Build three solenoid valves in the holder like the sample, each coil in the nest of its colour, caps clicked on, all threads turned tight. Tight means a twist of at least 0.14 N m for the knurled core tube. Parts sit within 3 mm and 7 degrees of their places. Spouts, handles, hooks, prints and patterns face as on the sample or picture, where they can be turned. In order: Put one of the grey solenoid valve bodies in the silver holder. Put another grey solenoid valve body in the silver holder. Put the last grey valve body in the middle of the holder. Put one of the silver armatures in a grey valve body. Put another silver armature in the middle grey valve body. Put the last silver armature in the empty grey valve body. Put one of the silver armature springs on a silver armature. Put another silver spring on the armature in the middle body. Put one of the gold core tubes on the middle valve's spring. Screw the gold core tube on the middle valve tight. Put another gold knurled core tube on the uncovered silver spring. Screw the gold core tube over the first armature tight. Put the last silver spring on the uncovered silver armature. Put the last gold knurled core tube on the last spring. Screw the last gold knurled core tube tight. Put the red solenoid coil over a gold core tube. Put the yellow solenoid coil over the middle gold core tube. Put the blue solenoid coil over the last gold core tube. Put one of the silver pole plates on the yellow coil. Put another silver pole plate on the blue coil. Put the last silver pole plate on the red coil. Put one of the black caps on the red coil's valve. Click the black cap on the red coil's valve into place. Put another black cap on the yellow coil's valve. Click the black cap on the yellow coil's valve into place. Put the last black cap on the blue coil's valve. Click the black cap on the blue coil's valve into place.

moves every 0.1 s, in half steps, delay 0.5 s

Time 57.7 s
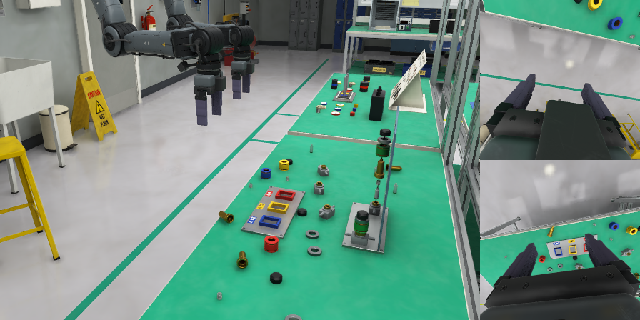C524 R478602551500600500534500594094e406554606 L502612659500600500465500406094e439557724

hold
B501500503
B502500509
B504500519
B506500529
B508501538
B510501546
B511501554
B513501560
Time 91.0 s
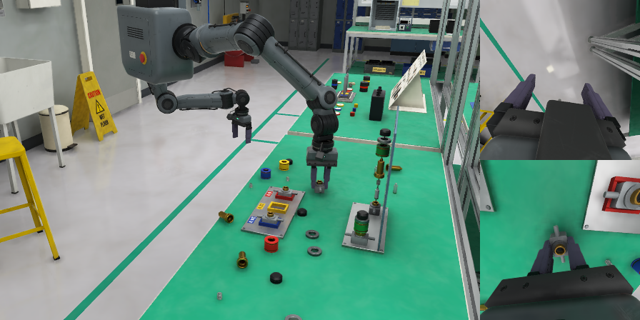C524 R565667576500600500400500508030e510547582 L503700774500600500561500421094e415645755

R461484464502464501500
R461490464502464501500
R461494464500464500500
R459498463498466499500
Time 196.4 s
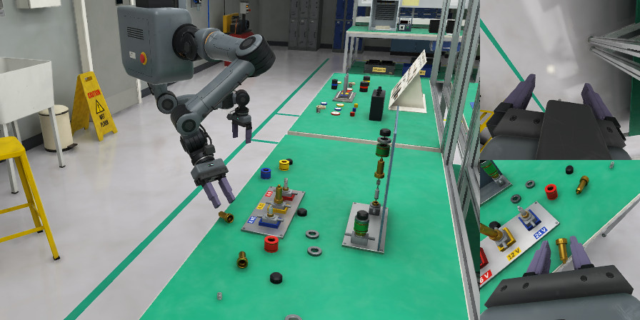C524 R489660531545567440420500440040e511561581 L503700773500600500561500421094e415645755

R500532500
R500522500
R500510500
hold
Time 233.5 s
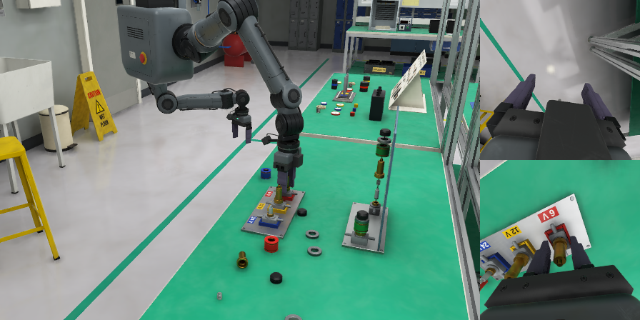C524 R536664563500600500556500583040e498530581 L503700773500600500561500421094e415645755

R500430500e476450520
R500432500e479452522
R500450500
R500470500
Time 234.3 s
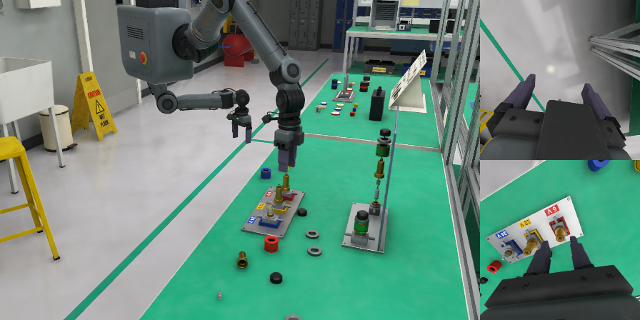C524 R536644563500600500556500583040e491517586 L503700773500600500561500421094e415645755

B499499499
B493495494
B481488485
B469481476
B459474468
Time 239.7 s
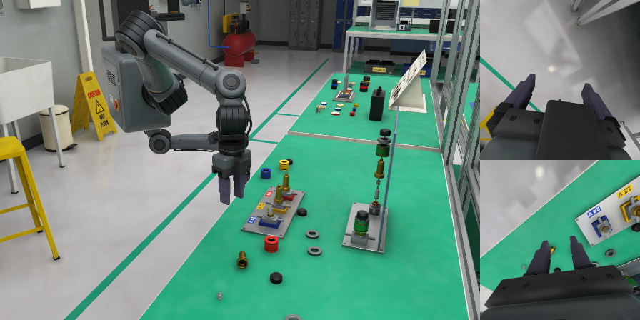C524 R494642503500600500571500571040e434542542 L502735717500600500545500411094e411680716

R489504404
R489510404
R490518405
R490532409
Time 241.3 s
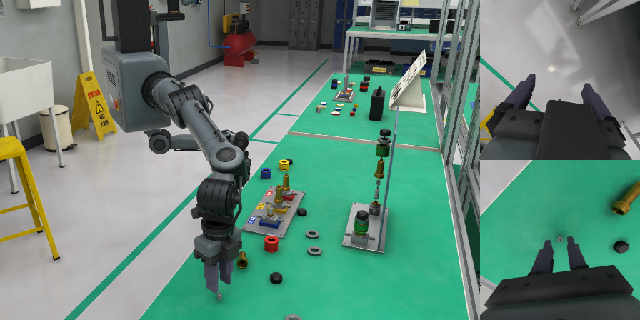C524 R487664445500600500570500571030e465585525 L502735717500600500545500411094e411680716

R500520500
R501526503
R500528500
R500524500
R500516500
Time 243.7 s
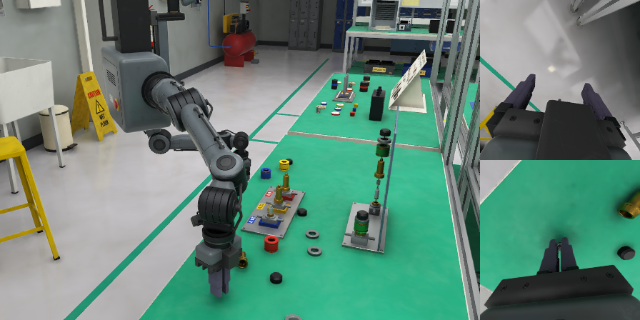C524 R487667445500600500568500573010e465587525 L502735717500600500545500411094e411680716

R538486594500468500500
R538494594500468500500
R539498592503468499500
R541500593503470499500
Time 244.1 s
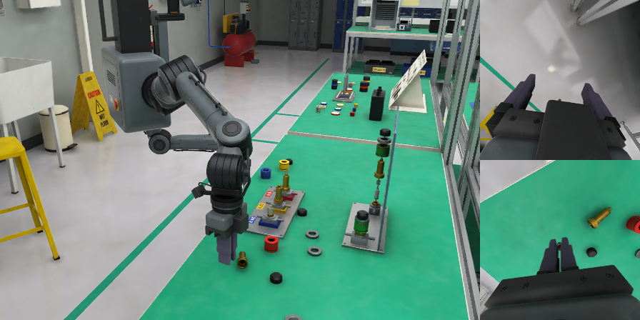C524 R493653457500600500550500586010e461567529 L502735717500600500545500411094e411680716

R541502593502470501500e498468522
R539502592500468500500e502470523
R539500592500468500500
R539500592503468499500
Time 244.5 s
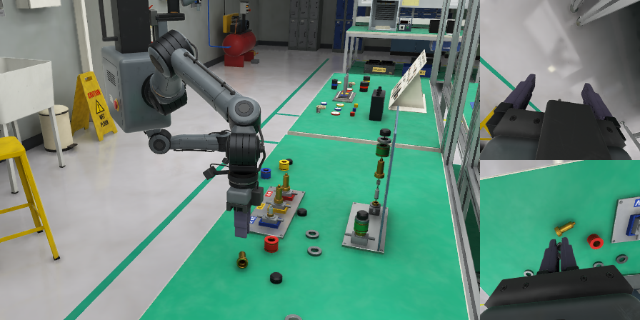C524 R501650477500600499527501596010e455553535 L502735717500600500545500411094e412680716

R538502591503470499500
R538504587500470500500
R531508571500476500500
R521514550500482500500
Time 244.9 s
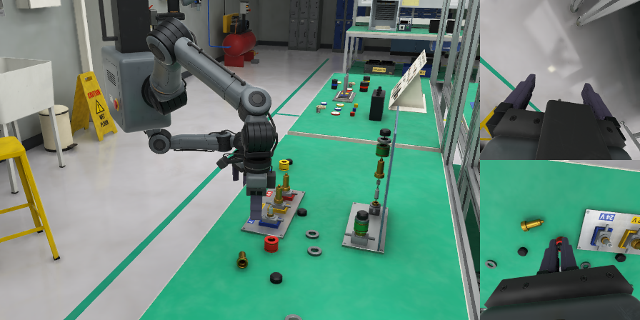C524 R510650498500600499503501600010e454546540 L502735717500600500545500411094e411680716

R510516525
R504514509502496501500
hold
hold
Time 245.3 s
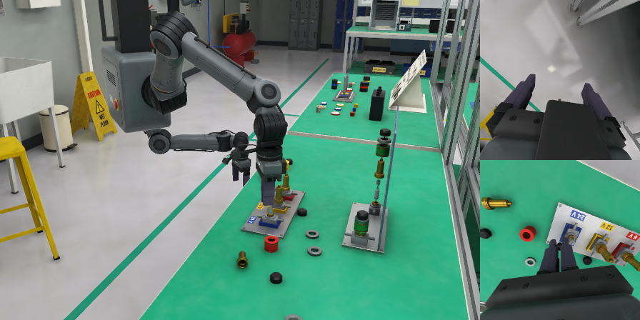C524 R519651517500600499480501598010e456543543 L502735717500600500545500411094e411680716

hold
hold
R498510499
R498518499
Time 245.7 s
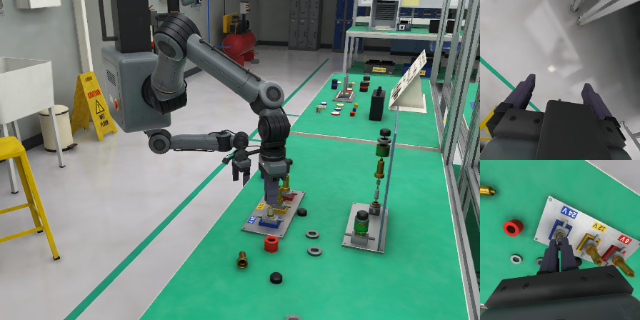C524 R521654523499600500474500597010e458543543 L502735717500600500545500411094e411680716

R500520500
R501516498
R500510500
hold
hold
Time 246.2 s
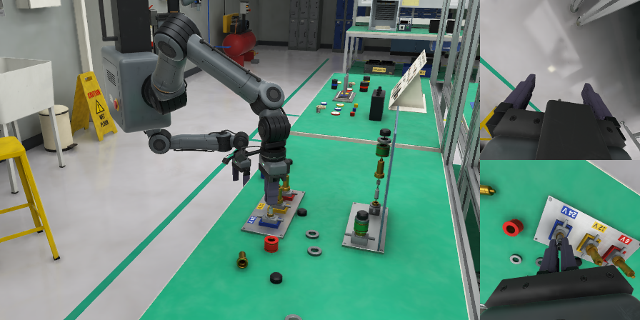C524 R521654522499600500474500597010e458544543 L502735717500600500545500411094e411680716

hold
R500500500500500500515
hold
hold
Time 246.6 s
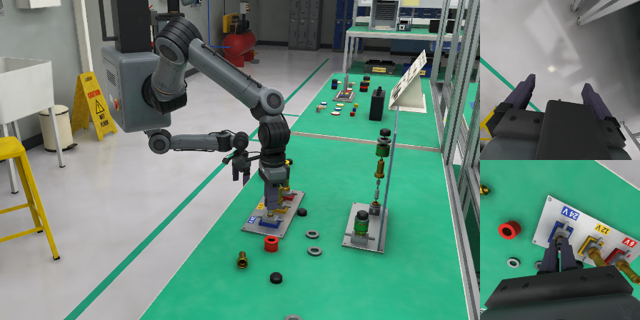C524 R521658522499600500474500597010e459546542 L502735717500600500545500411094e411680716

hold
hold
hold
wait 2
R500484500
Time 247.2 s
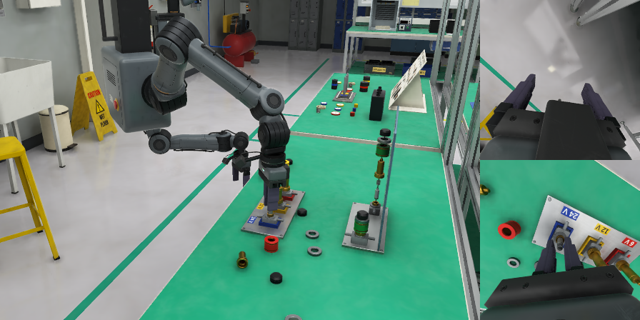C524 R521658522499600500474500597025e459546542 L502735717500600500545500411094e411680716

R499470497499496502513e497480517
R494468487498486508500e513476525
R490476475496476514500e530480528
R486486466494470517500
R482492461491468518500
R480494460490468517500
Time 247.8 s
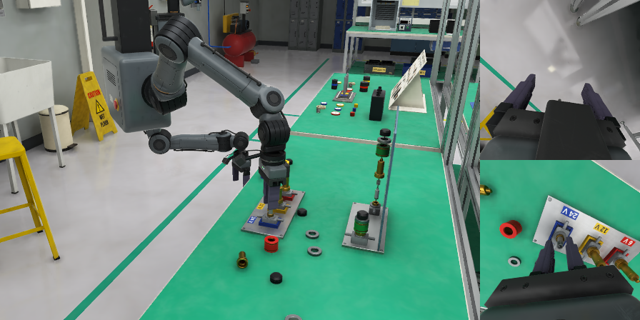C524 R521655522499600500474500596025e459545542 L502735717500600500545500411094e411680716

R480498460490470517500
R481500458487470518500
R481500458485468517500e529500518
R481500458486468515500e516504508
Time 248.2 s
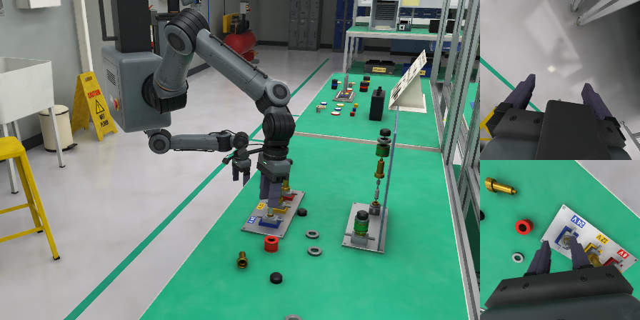C524 R518651516489599495456500590038e464541548 L502735717500600500545500411094e411680716

R480500457486468515500e513504506
R480500457484468514500e504504500
R480500460484468511500e499502497
R480502460482468510500
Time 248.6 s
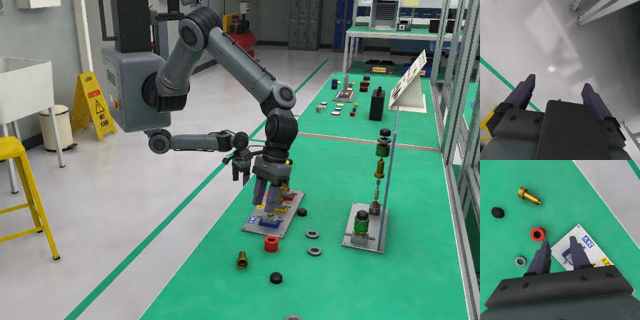C524 R514650507479596482436500577038e473540554 L502735717500600500545500411094e411680716

R481500458480468509500
R483502459480468509500
R480504460480470509500
R482508461481468507500
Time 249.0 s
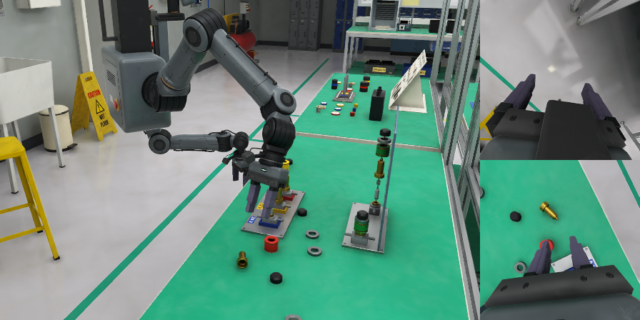C524 R510650498475591466419500559038e476541555 L502735717500600500545500411094e411680716

R482512461481468505500
R483518463479468504500
R484524469480470502500
R489526479483474501500
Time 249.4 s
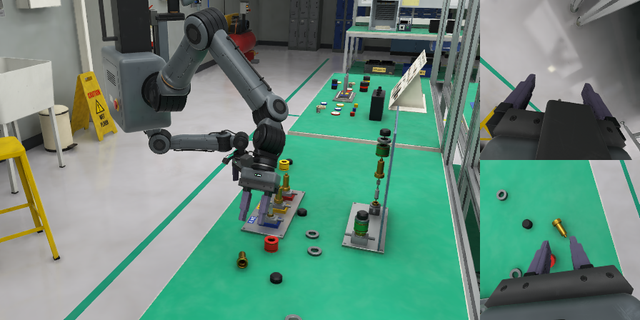C524 R505651489479583448407500537038e476540556 L502735717500600500545500411094e411680716

R495526490487480502500
R499520494493488500500
R501514498496494500500
hold
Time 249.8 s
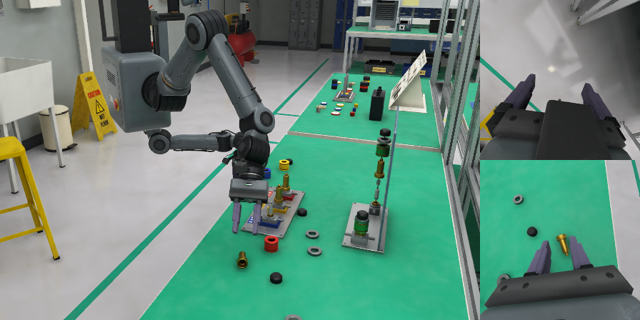C524 R501654480490573433401500514038e477541555 L502735717500600500545500411094e411680716

R500502500
hold
hold
R500512500
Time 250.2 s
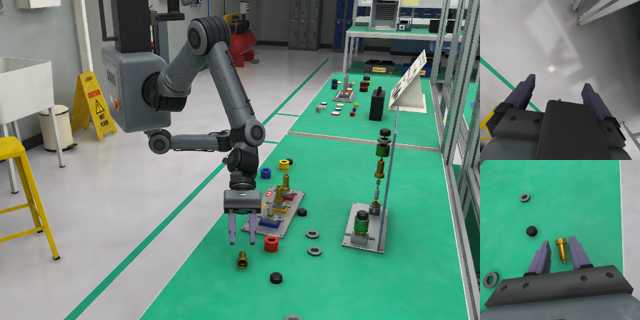C524 R500659478499567426400500501038e478544553 L502735717500600500545500411094e411680716

R500526500
R500536500
R500538500
R499532502
R500522500
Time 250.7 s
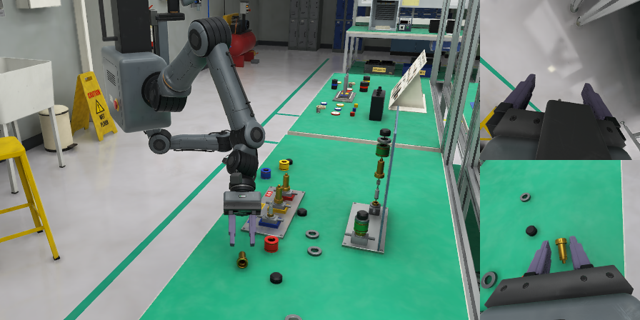C524 R500660478499567426400500500038e479545552 L502735717500600500545500411094e411680716

hold
R500502500
R500500500500500500462
hold
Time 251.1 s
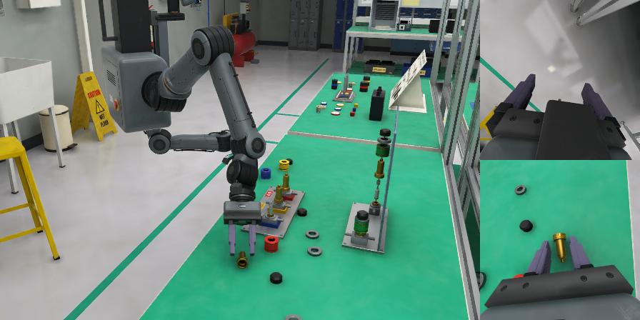C524 R500668478499567426400500501038e481550549 L502735717500600500545500411094e411680716

hold
hold
hold
hold
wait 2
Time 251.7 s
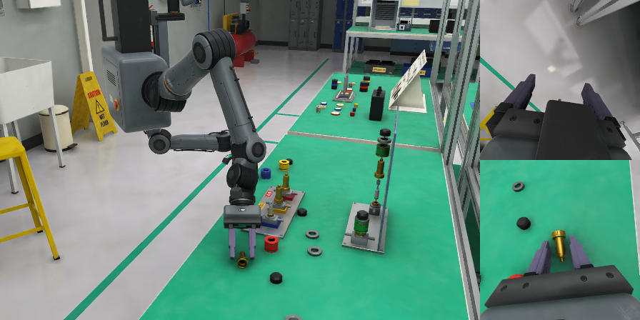C524 R500670478499567426400500501038e482552548 L502735717500600500545500411094e411680716

R500488500503500499500
R500476500507500500500e490472517
R502464501519500500500e477458521
R502458504531500500500
R505452508535500500500
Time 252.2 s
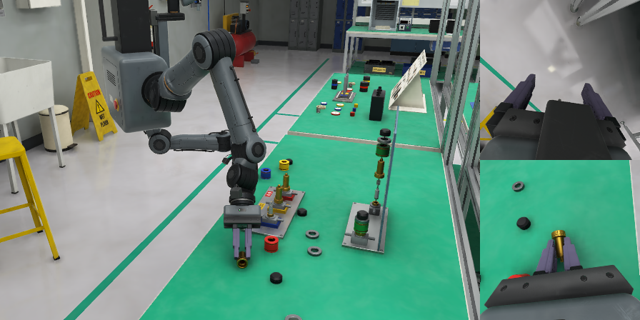C524 R500670478499567426400500501018e481552548 L502735717500600500545500411094e411680716

R506452513538500500500
R507456519538500500500
R510458522538500500500
R514462527538500500500
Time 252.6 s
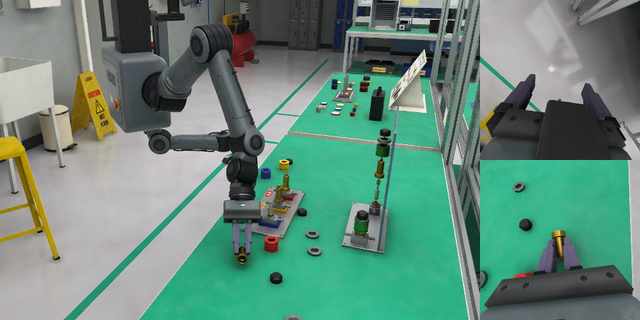C524 R500665478499572431400500501018e479547550 L502735717500600500545500411094e411680716

R516466531538500500500
R517472537538500500500
R518476539538500500500
R520482540537500501500
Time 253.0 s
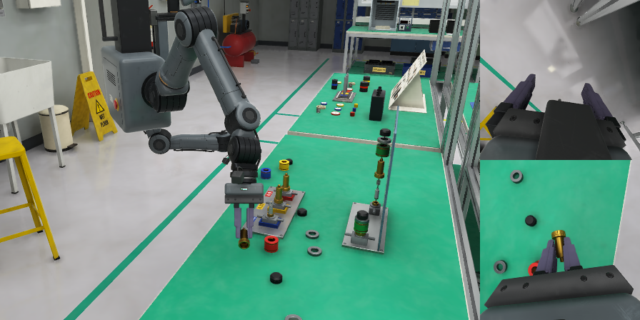C524 R501655481500588453400500500018e469538554 L502735717500600500545500411094e411680716

R519484542537500501500
R519488542538500500500
R520490543538500500500
R519494545538500500500
